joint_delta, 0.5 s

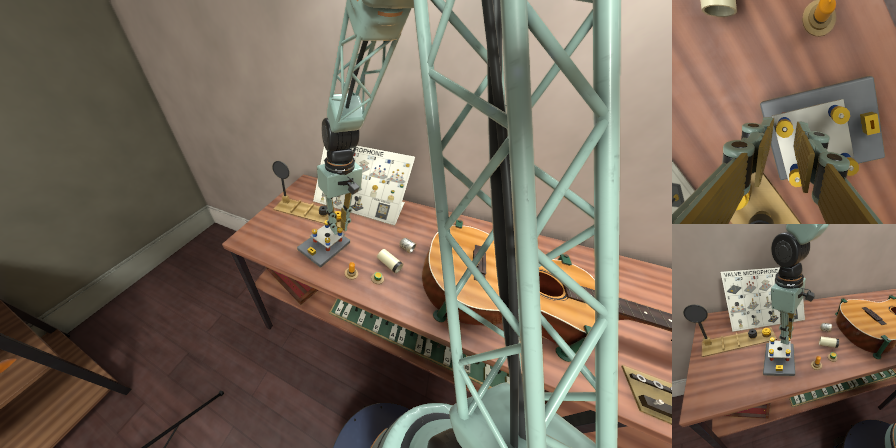R joints -12 29 116 0 35 171, 677 142 90, -1 0 -100, -37 93 0, 27. Torso joints 17. Base. Head -5 42. Camera 64 203 653, 74 -6 -67, -8 -100 0

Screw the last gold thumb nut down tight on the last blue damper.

R501495511498492149500 B500500500
